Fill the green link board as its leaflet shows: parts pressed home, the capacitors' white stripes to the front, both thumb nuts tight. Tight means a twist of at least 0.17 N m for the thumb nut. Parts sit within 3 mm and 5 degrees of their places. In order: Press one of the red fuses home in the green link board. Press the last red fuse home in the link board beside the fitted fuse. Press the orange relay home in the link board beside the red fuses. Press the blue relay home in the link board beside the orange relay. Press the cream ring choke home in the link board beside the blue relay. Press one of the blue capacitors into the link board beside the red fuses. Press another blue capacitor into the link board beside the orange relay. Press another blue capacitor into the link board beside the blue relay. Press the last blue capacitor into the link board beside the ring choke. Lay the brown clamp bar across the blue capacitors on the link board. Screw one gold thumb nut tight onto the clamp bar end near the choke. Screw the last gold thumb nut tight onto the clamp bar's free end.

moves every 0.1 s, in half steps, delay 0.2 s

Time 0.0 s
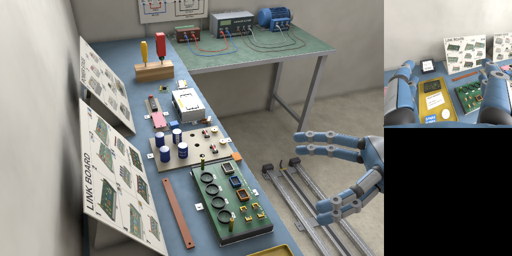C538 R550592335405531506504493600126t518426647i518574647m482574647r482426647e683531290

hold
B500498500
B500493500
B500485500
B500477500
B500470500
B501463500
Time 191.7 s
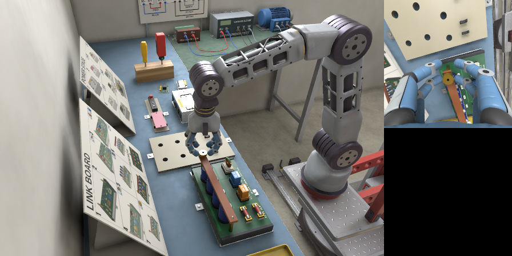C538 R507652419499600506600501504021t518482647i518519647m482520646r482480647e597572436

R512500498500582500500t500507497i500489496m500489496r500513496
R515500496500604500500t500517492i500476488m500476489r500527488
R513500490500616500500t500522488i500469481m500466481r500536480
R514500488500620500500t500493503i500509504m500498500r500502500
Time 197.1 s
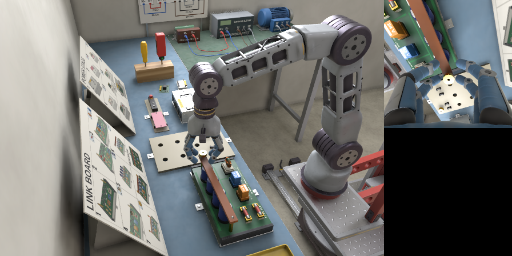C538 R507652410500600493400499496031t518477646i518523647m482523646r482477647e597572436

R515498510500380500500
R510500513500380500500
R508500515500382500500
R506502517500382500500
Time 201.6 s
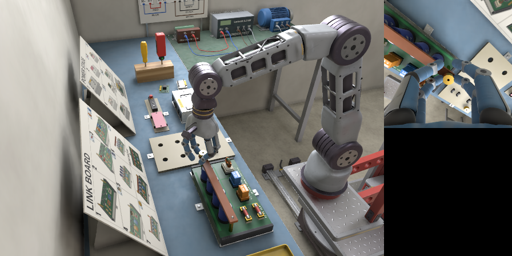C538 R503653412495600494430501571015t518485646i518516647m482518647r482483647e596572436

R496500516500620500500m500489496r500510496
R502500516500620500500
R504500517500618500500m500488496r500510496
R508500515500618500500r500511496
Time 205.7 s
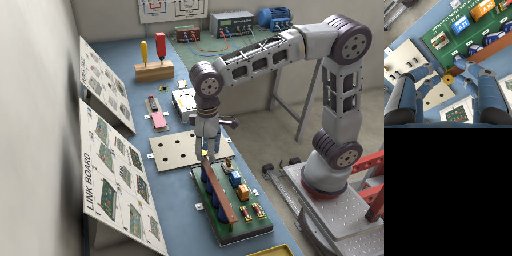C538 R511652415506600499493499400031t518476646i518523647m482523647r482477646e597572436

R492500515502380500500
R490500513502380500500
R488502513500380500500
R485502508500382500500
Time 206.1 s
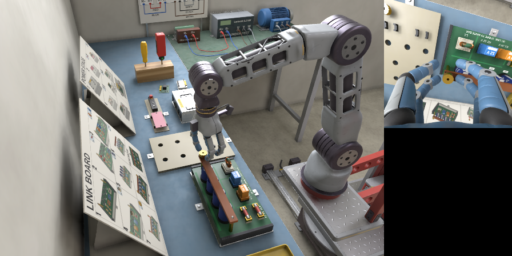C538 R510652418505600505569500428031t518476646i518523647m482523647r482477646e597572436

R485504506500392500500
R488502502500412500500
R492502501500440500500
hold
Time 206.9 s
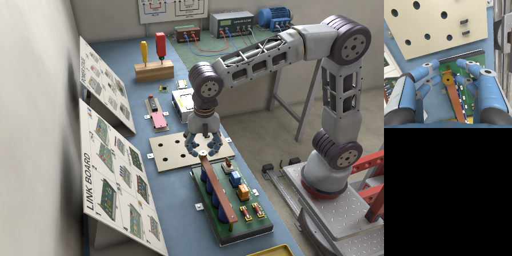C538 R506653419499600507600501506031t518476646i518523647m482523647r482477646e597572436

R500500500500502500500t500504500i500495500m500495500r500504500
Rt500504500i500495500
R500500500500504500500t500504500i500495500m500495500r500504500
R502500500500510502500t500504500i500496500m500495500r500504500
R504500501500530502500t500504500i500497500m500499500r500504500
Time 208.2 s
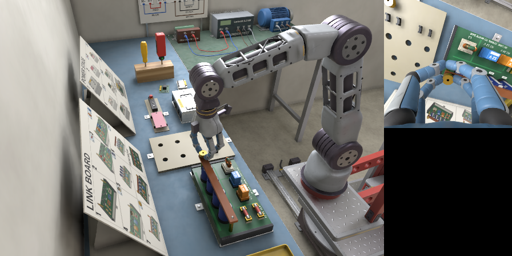C538 R511653417505600503543501410006t518487645i518509644m482517647r482481647e597572436

R500500484500620500500r500505499
R496500483498620500500t500500501m500496499r500506499
R492500485498620500500t500501501m500495499
R490502487500620500500t500501500m500494498r500506498
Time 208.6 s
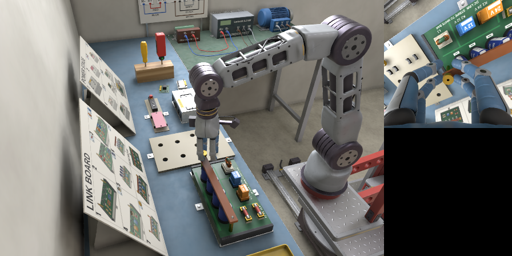C538 R511653414506600499472500404016t518483646i518515647m482518648r482482648e597572436

R487502488500618500500r500507498
R485502490500618500500m500493498
R483500494500620500500m500493498r500507498
R482500498500620500500m500493497r500508497
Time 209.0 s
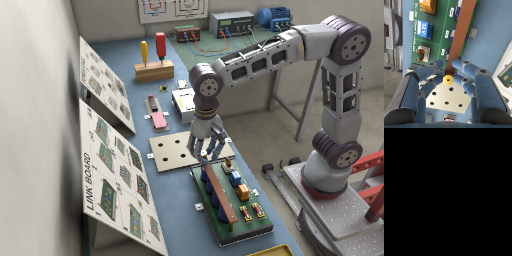C538 R509653411503600494410500456015t518484647i518516647m482518648r482482648e596572436

R484500502500620500500m500492497
R485500506500620500500m500492497r500509497
R485500508500620500500m500491497
R486500512500620500500r500509497
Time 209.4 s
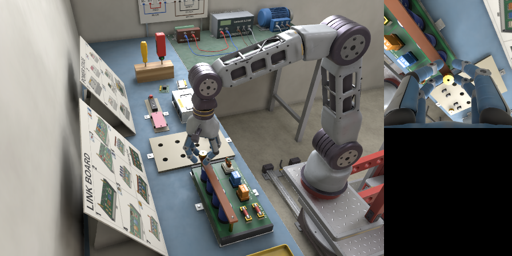C538 R505653411497600493411500546015t518484646i518516647m482518647r482483647e596573436

R490500515500620500500m500490496
R494500515500620502500m500489496r500510497
R498500516500620502500
R502500516502618500500m500489496r500510496
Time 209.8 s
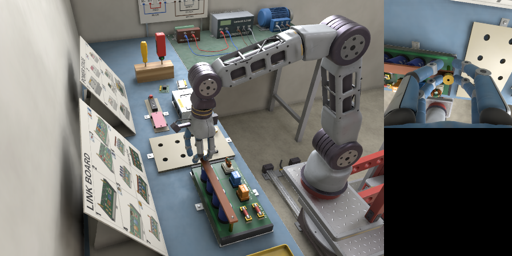C538 R502653414493600497475501597015t518484646i518516647m482518647r482483647e596572436

R504500517500618498500m500488496r500511496
R508500515500620498500
R510500513500618500500m500487496
R511500510502600500500r500512496
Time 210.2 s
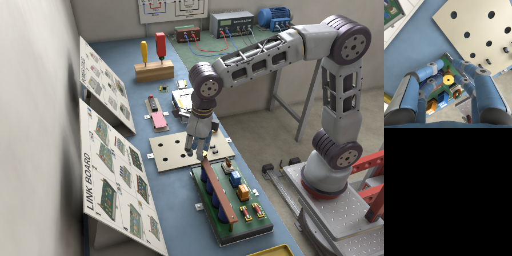C538 R503653417493600502545501589015t518484646i518516647m482518647r482483647e597572436

R509500505500576500500
R506500503500542500500m500486495r500512495
R502500500500516500500r500513495
hold
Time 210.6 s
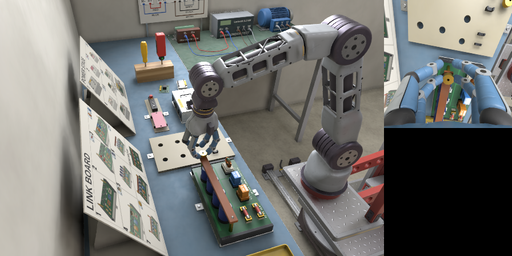C538 R505653419496600505589502545015t518484646i518516647m482517647r482483647e597572436

Rm500485495
Rm500485494r500514495
Rt500496500i500504500m500489495r500510495
R500500500500498500500t500493500i500507500m500493495r500505496
Rt500493500i500507500m500495495r500503496
R500498500500496500500m500496496r500502497
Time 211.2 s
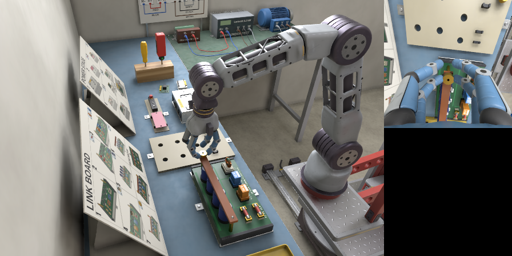C538 R505653419496600506591501542020t518482646i518517647m482518647r482483647e597572436

R498498498500482500500m500497498r500502498
R495496495500460500500m500498499r500501499
R491496493500430500500m500499499r500500499
R489496490500404500500m500499500r500499500
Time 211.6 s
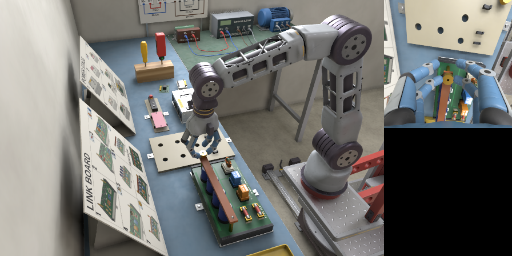C538 R505653419496600506588501547031t518477647i518523647m482518644r482481644e597572436

R490498487500388500500m500500501r500499501
R492498485498382500500m500501501r500498501
R496500483498380500500r500497502
R500500484500380500500m500501501r500497502
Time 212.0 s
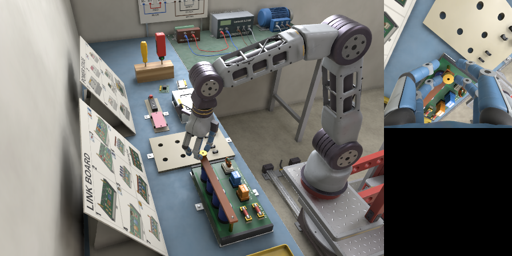C538 R503652417493600503546501589031t518477647i518523647m482520645r482480644e597572436

R504500482500380500500m500503501
R508500483500382500500
R510500487500382500500
R513500490500380500500
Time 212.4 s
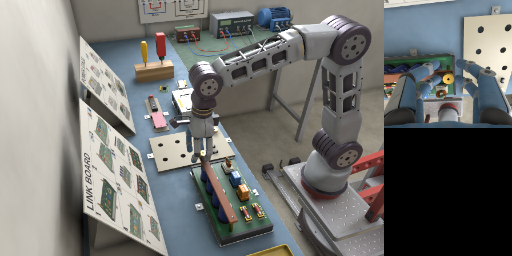C538 R503652413493600497465500594031t518477647i518523647m482521646r482477647e596572436

R515500492498380500500
R517500494498380500500
R516500498500382500500
R516500502500380500500
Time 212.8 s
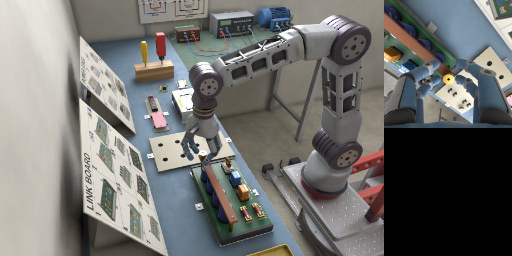C538 R506652411498600492404500527031t518477647i518523647m482523646r482477647e597572436

R515500506500380500500
R515500508500380500500
R515500512500382500500
R510500513500382500500
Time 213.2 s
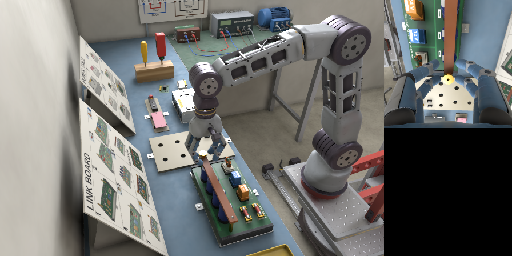C538 R509652411503600494415499447031t518477647i518523647m482523646r482477647e597572436

R506500517500380500500
R504500517500380500500
R500500516500380500500
R498500516500380500500
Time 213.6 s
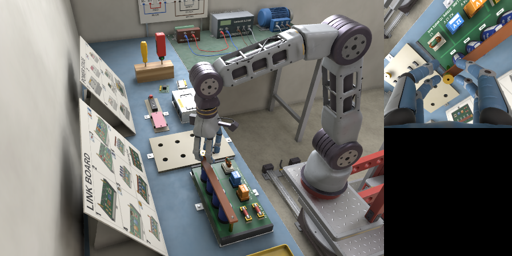C538 R511652414506600498482500402031t518477647i518523647m482523646r482477647e597572436

R494500515502380500500
R490500515500382500500
R486502512500382500500
R485504510500382500500
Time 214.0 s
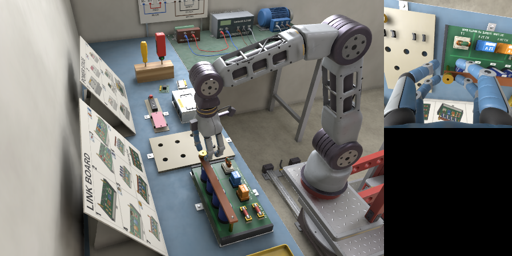C538 R511652417505600503552500415031t518477647i518523647m482523646r482477647e597572436

R485504504500392500500
R488502500500410500500
R492500499500440500500
R496500499500472502500
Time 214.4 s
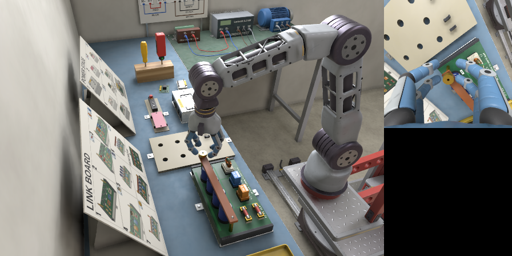C538 R508653419501600506598500478031t518477647i518523647m482523646r482477647e597572436

hold
R500500502500500500500
hold
R500500500
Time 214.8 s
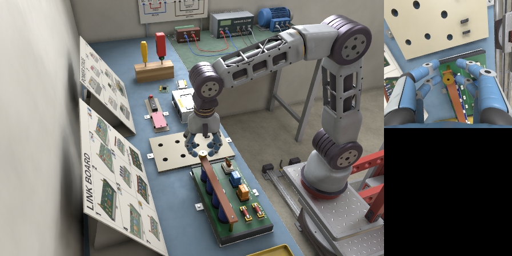C538 R506653419498600506600501505031t518477647i518523647m482523646r482477647e597572436

Rt500502500i500498500m500499500r500502500
Rt500505500i500495500m500496500r500506500
R502500500500502500500i500495500
R502500500500504500500t500505500i500495500m500496500r500506500
R502500500500510500500t500504500i500496500m500496500r500501500
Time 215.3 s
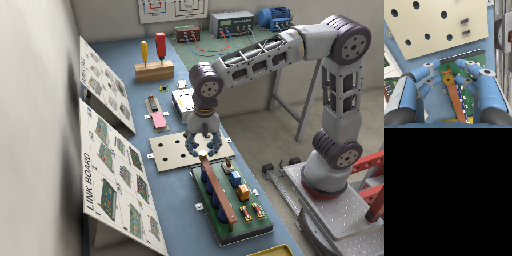C538 R506653419499600506600501505027t518479646i518522647m482522646r482479647e597572436

R504500501500530500500t500503499i500495498m500495499r500507498
R508500499500554500500t500512494i500481491m500480492r500522490
R512500498500584500500t500521489i500468482m500467482r500536480
R515500494500604500500t500521488i500470481m500464478r500539477
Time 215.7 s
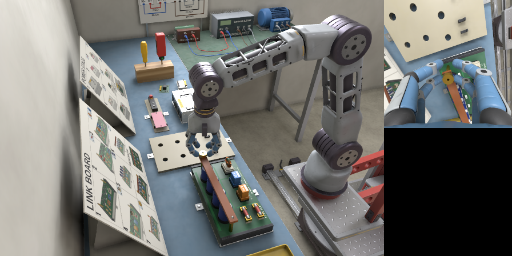C538 R507653419500600506600501491013t518485646i518514646m482518646r482482647e597572436

R515500492500616500500t500513494i500482490m500468483r500534481
R514498488500618498500t500506497i500492496m500477489r500526488
R512498485500620498500t500499500i500501501m500486495r500516494
R508498483500620500500t500492502i500510504m500496499r500506498
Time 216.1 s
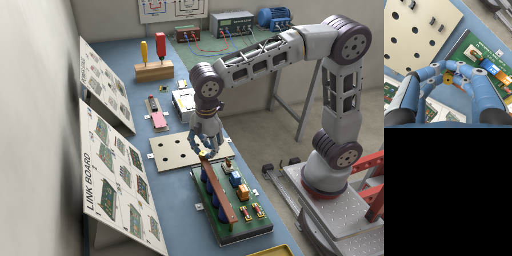C538 R510653418504600505568501427000t518493642i518503640m482516645r482483646e597572436

R504498482500620500500t500491503i500512505m500498500r500505499
R500500484500618500500t500497501i500504501m500492497r500511496
R496500483500618500500t500512494i500484491m500476488r500527487
R494500485500620500500t500525486i500467478m500461476r500541474
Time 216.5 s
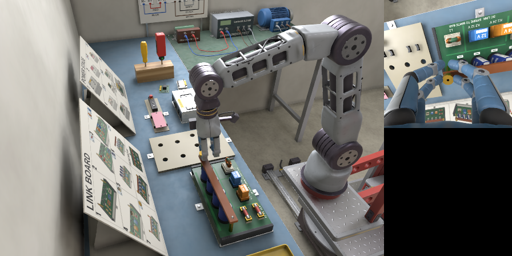C538 R511653415506600500502500400009t518486644i518510644m482517646r482482647e597572436

R490500487498620500500t500525485i500467476m500456470r500545468
R487498488500620500500t500518490i500476484m500459474r500542473
R485498492500620500500t500511494i500484491m500466482r500534481
R483498494500620500500t500505497i500493496m500474488r500526487
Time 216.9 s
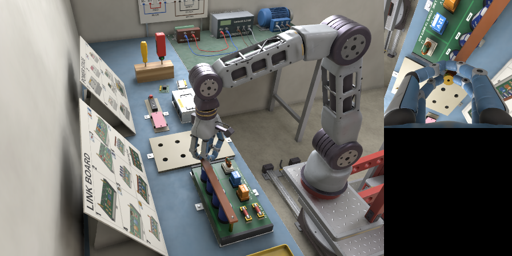C538 R510653412505600495428500431000t518493641i518502639m482517645r482485646e596572436

R482498500500620500500t500498500i500501501m500484494r500517493
R484500502500618500500t500491503i500511505m500493498r500507498
R485500506502618500500t500489503i500514505m500498499r500503499
R485500508502620500500t500498501i500504501m500489496r500512496
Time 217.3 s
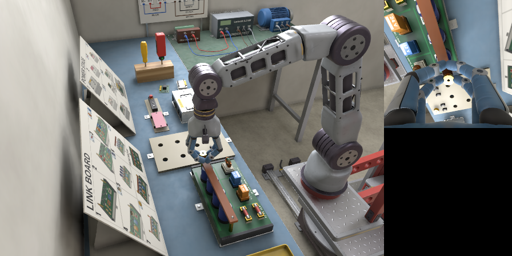C538 R506653410499600492402500517000t518490642i518504640m482517646r482484646e596573436

R488500513500620500500t500516493i500480489m500470486r500530485
R490500515500620500500t500529484i500463474m500456471r500544470
R494500517500620500500t500524486i500469478m500455470r500544469
R498498518502620500500t500514492i500481488m500462477r500538476
